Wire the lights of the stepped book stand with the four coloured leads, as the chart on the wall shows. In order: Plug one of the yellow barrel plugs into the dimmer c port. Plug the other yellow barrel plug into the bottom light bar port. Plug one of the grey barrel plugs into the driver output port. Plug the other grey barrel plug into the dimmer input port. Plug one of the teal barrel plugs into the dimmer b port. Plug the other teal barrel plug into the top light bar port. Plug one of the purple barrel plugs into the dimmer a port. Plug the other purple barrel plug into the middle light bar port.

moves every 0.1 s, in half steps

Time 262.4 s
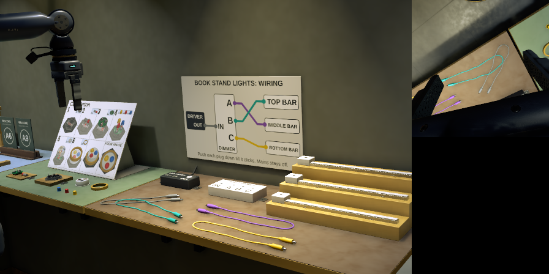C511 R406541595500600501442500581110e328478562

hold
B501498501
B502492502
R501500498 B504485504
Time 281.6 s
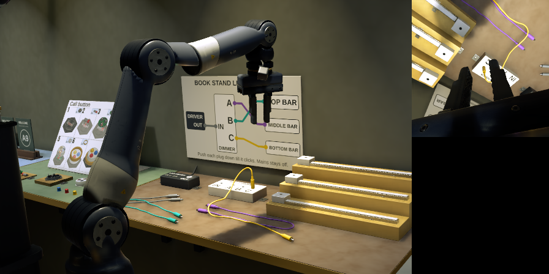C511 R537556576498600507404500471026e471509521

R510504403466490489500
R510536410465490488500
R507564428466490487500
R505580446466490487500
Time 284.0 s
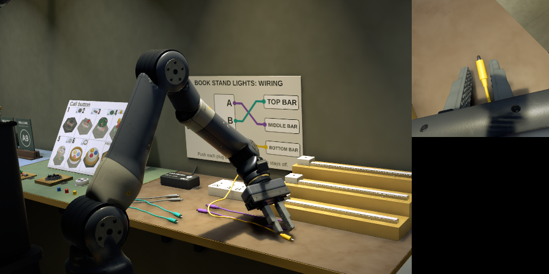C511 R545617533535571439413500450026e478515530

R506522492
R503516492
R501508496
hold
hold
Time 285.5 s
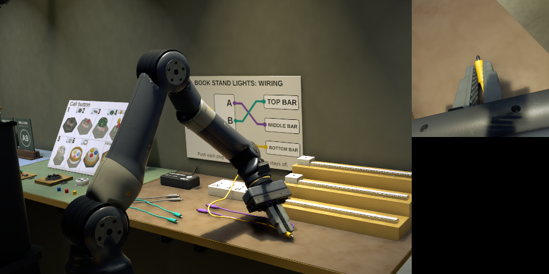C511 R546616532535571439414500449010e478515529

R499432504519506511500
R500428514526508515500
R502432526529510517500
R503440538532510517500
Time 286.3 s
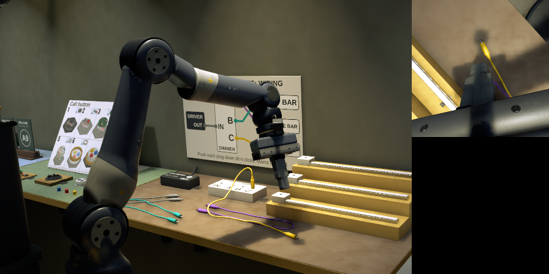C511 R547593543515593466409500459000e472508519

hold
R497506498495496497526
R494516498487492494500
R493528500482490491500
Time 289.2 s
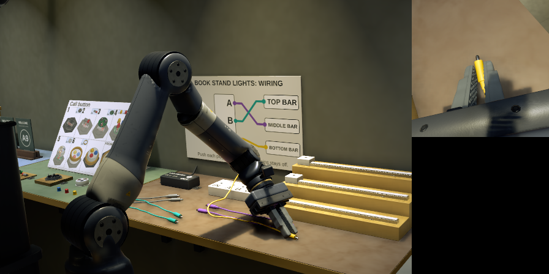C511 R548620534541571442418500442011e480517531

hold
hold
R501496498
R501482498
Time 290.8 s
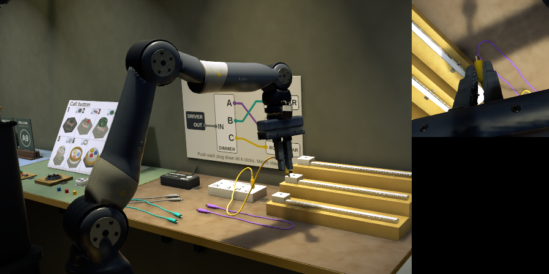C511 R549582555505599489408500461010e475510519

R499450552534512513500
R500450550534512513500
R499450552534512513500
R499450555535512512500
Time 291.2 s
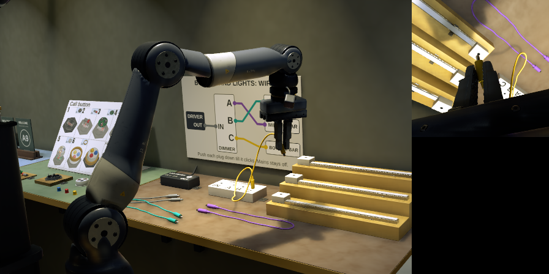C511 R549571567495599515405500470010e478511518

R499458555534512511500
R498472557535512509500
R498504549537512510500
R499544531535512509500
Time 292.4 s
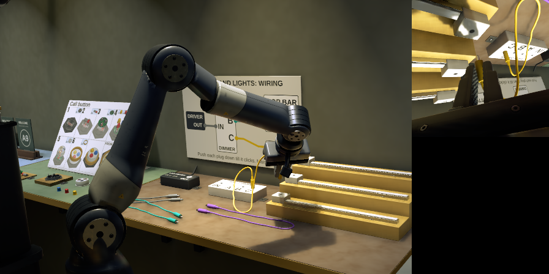C511 R549594580493572569401500490010e483512514

hold
hold
R499516494
R498530489
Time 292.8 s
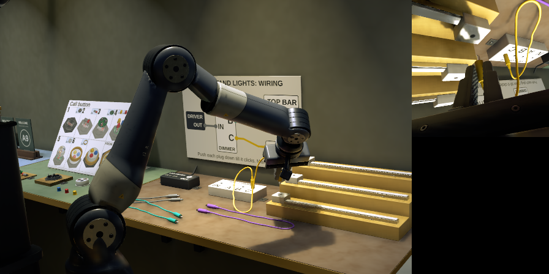C511 R549597579493572569401500490010e484513514

R501530488
R501520491
R499512494
hold
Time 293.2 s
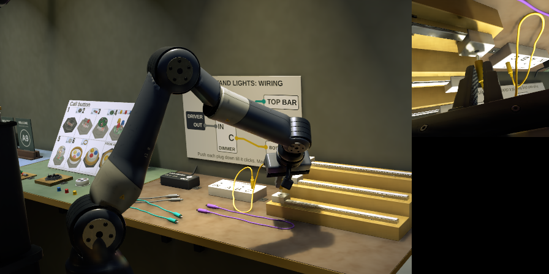C511 R549601578493572569401500490010e486514514

hold
hold
R498502499
R498506499
R498508499
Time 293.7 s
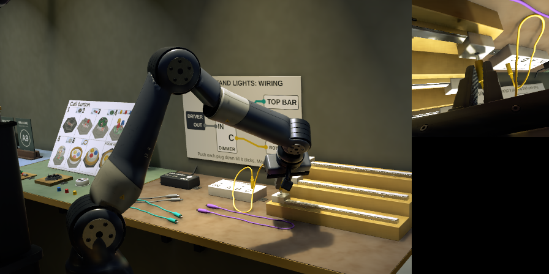C511 R549602578493572569401500490010e486514514

R498510499
R498512499
R497514501
hold
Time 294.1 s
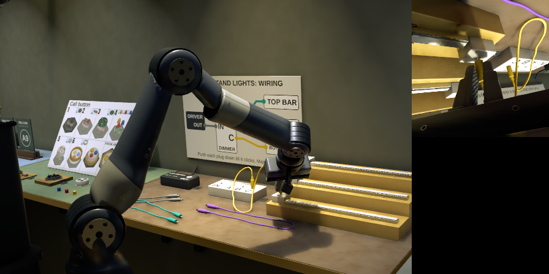C511 R549603578493572569401500490010e487514514

hold
hold
R497514501
R497518501
R497522501
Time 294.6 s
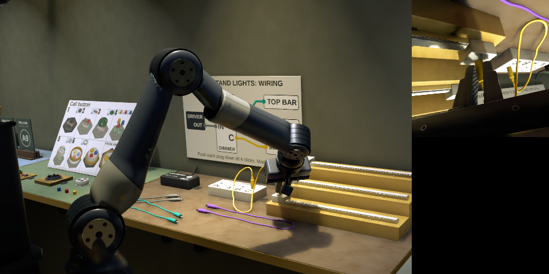C511 R549604578493571570401500490010e487515514

R497522501
hold
hold
R499508502
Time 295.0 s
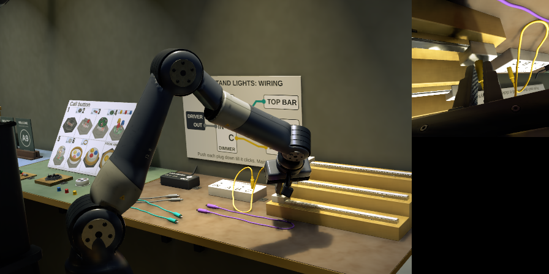C511 R549605578493571570401500490010e488515514

R499500502
R497498501
hold
hold
R497498501500498500516
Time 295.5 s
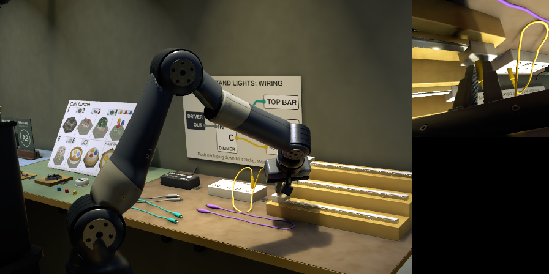C511 R549605578493572569401500490010e487515514

hold
hold
R501498498
hold
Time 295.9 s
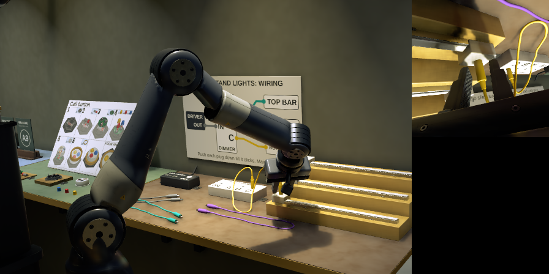C511 R549604578492572569401500489026e487515514

hold
R499492490
R501478474
R497460462494494498500
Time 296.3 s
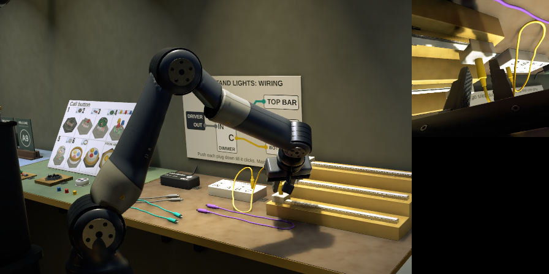C511 R549602575492572569401500489026e486514513

R487442462483486496500
R473434479476480496500
R459436504475478495500
R448444523474476492500
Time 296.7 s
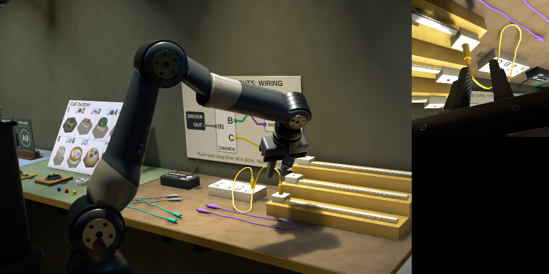C511 R544589571487582556403500476026e478509512

R444452533474474492500
R442460536474476492500
R440466539475476490500
R436472541476476489500
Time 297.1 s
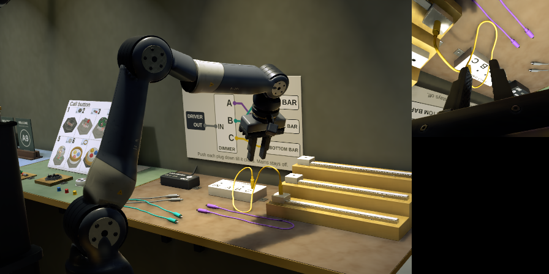C511 R533581578484591538408500460026e470507516

R436480541476476486500
R435486543477474484500
R435492543478474485500
R435496543478476485500
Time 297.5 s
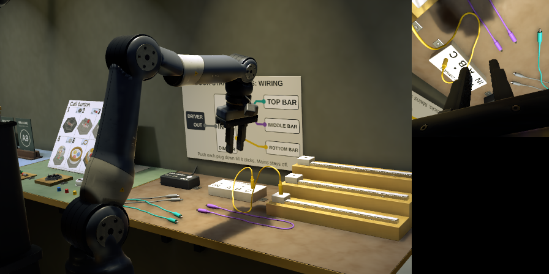C511 R517577589489598516419501442026e464506521

R432498544480476484500
R432496544481476482500
R433496542482476481500
R435498543482476481500
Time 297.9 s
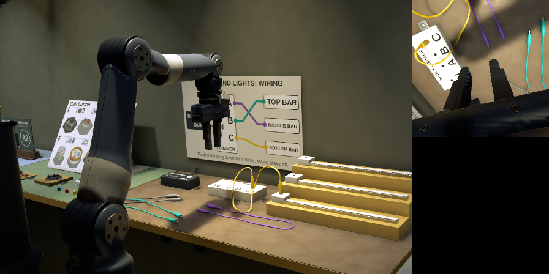C511 R503577599502600499431501428026e458507528

R434498545482476481500
R435500543485476480500
R433506542486476478500
R435514543487476477500
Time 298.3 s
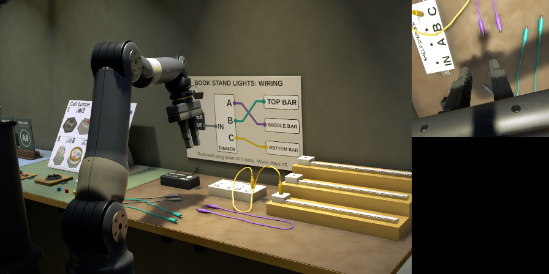C511 R488577609519597488446500416026e452509536

R439524541488476478500
R441534537488474478500
R446544534490476476500
R454552529491476474500
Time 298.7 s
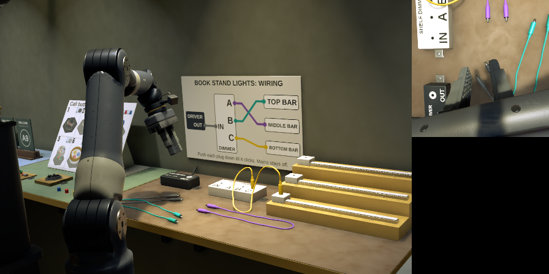C511 R475585618539591484462500408026e444513545

R458560527492476476500
R462562525493476474500
R463562523493476474500
R464558521497476476500
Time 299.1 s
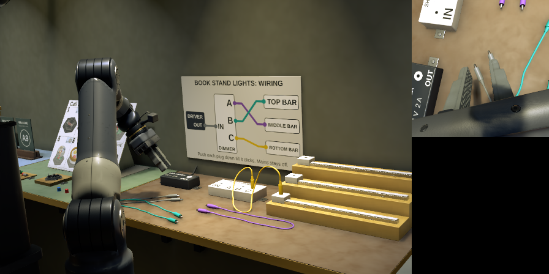C511 R466598624558580487479500402026e436519553

R469552520497480479500
R477540513498484484500
R483528510501488488500
R489516505500492493500
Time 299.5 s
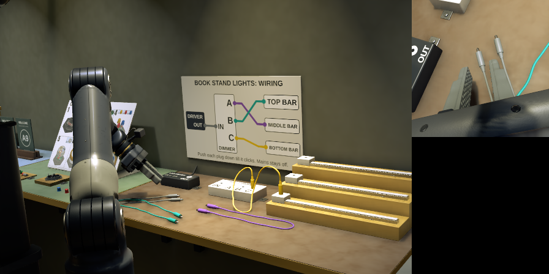C511 R461608628570572495492500400026e430524558

R496508499
hold
hold
R501498498
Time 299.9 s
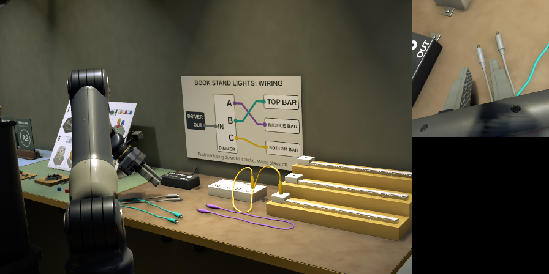C511 R460609628570571495493500400026e429525559

R508504498
R521514497501498498500
R534524496
R541532496500498500500
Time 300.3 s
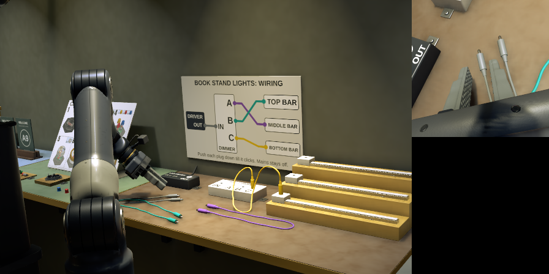C511 R465613628571570496494500400026e431525560

R536534497
R523532498502498501500
R514526497
R507516497
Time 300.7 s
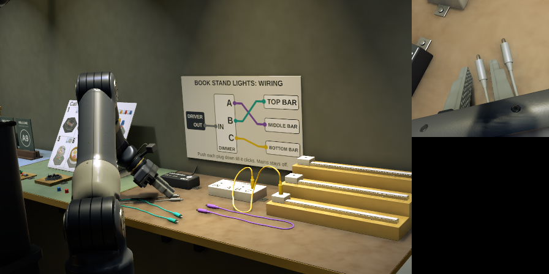C511 R470620628571571497495500400026e433527562

R504508498500500500500
hold
hold
R503502499500500500474
hold
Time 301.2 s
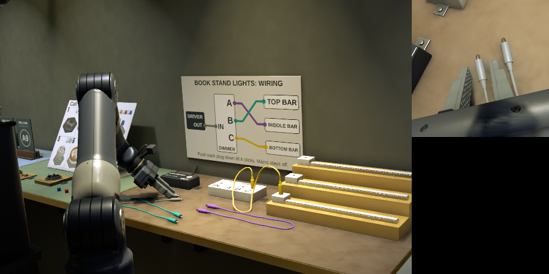C511 R470620628571570496495500400023e434528562

hold
hold
hold
hold
R501496498
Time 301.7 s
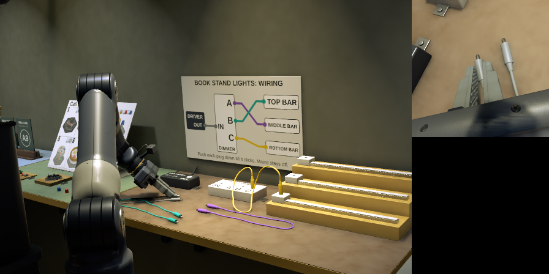C511 R470620628571570496495500400010e434528562

R501484498
R501462498502502504500
R499442497501508510500
R497434493500514517500
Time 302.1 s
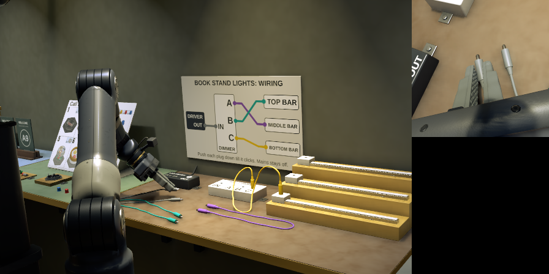C511 R470613628568573495493500400010e435524559

R494434494502518523500
R488436492504520527500
R484438492505522528500
R482438491505524528500
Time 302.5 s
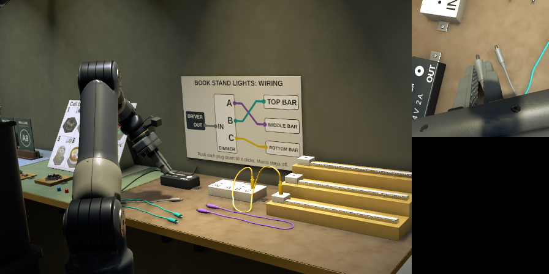C511 R468599627552585489478501402010e438519554

R481440489507522529500
R481438489510522528500
R478438490510522528500
R478442490509522526500
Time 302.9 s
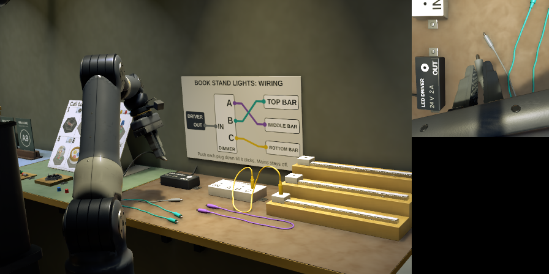C511 R463586625531594488462501408010e441516549

R478440490512524525500
R479440488514522526500
R479438488514522526500
R476440489515522524500
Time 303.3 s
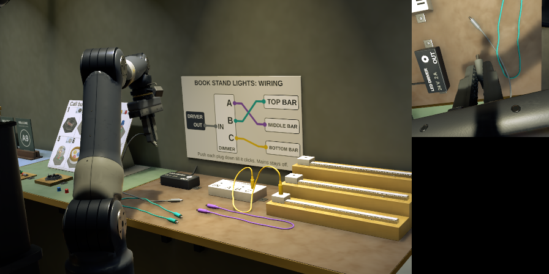C511 R458572623510599494446501416010e443512542

R477442492516522523500
R478440490518522524500
R478438490518522524500
R476438489519522522500
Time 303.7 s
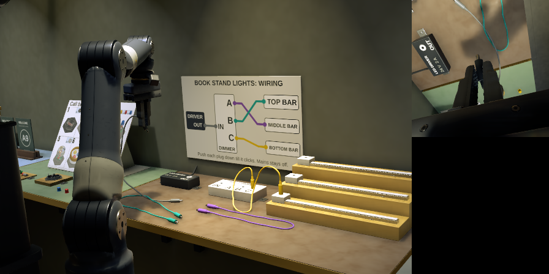C511 R453559622493600507433500426010e445508534

R475440490520522521500
R477440492523522520500
R477438492523522520500
R476440489522522517500
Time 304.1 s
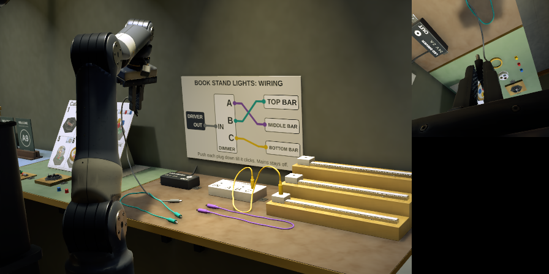C511 R447546620481595525421501438010e444504523

R475440490522522517500
R477438492525522517500
R478440493526522515500
R478444493524520514500
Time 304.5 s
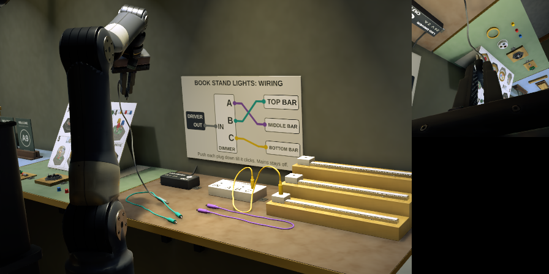C511 R442533619476586545412501453010e442501511

R480450494521516512500
R484460494516514508500
R489470495514510504500
R493482496508506503500
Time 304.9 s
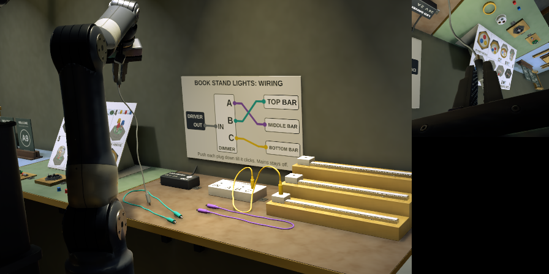C511 R438524618477577559407500463010e440500502

R498492499503502502500
hold
hold
hold
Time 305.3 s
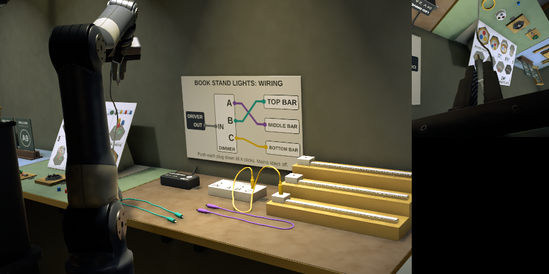C511 R438523618477576560407500464010e440500502

hold
hold
hold
hold
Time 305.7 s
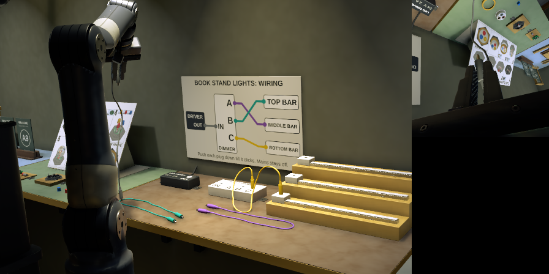C511 R438523618477576560407500464010e440500502

hold
hold
hold
hold
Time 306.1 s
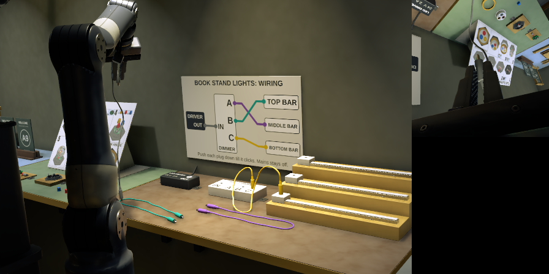C511 R438523618477576560407500464010e440500502

R513498495
R529494488500502500500
R547490484500506500500
R564486480500512500500
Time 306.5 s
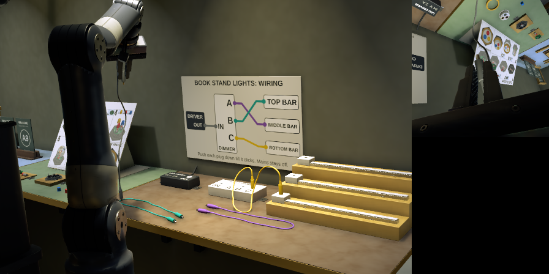C511 R443522616478576560406500466010e440500501

R580482474501524498500
R592482475503532499500
R594494489502536501500
R593510509500536500500
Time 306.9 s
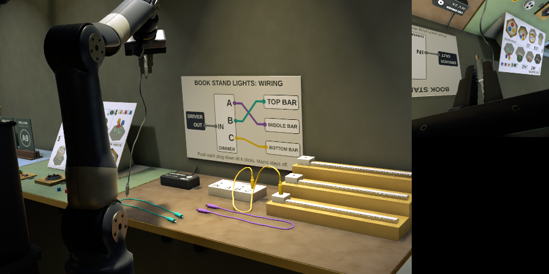C511 R460519612489576564402500483010e440500498

R570530540501536498500
R547548566504536498500
R531556579503536499500
R527558581503536499500
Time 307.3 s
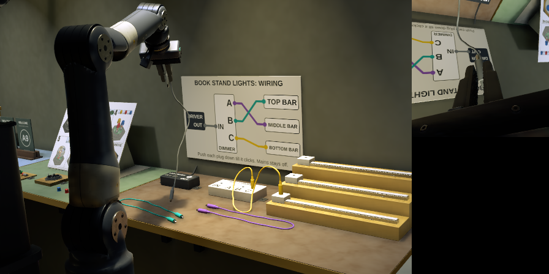C511 R475529624509575565401500514010e443500507

R527556578504536498500
R527556578504536498500
R526558580503534499500
R525560577503534499500
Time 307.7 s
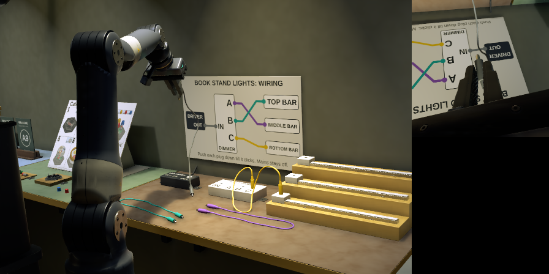C511 R480540639525574562407500537010e446504523

R522566568503534499500
R518574556503534499500
R512586539502536497500
R505592521502534497500
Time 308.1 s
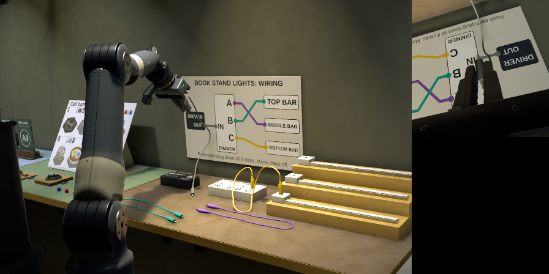C511 R485558654543574553422500562010e446511540

R502596508503534499500
R501596503503534499500
R500598500501534498500
R498598499501534498500
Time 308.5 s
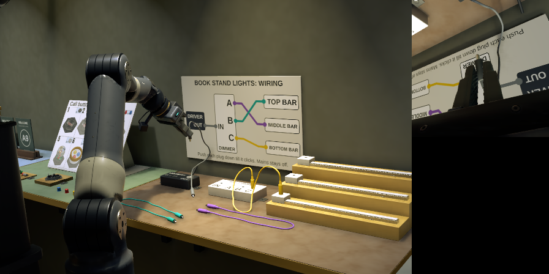C511 R486580656556572541441500580010e444517550

R498586499501530498500
R499572497501522498500
R502554497500514500500
R499538497
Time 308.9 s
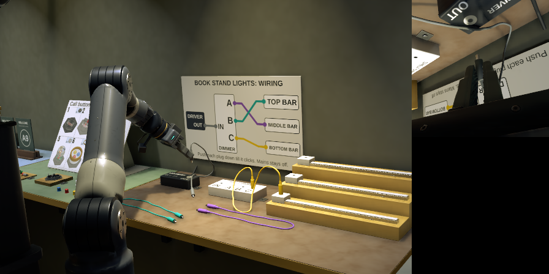C511 R486597656563572530456501590010e443524559

R498518499
R499504497502500501500
hold
hold
